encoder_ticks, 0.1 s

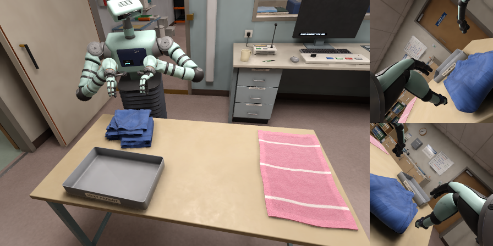R joints 55 26 -35 132 35 -119 87, 531 -59 158, 56 5 -83, 82 12 56, 70, tips 13 -2 104, 17 80 105, 3 81 105. L joints 60 49 -41 136 43 -108 98, 533 106 157, 56 -6 -83, -82 14 -56, 70, tips 13 2 104, 18 -81 105, 4 -80 105. Torso joints 158. Base. Camera 1485 277 653, -80 3 -60, 7 100 -5
2673,2349,1651,3550,2448,699,3038,70,13,-2,104,17,80,105,3,81,105,2730,2603,1583,3600,2538,818,3161,70,13,2,104,18,-81,105,4,-80,105,158,0,0,2048

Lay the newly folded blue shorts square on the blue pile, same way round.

2639,2379,1565,3588,2308,766,3058,70,13,-2,104,17,80,105,3,81,105,2684,2594,1521,3643,2380,839,3167,70,13,2,104,18,-81,105,4,-80,105,158,0,0,2048
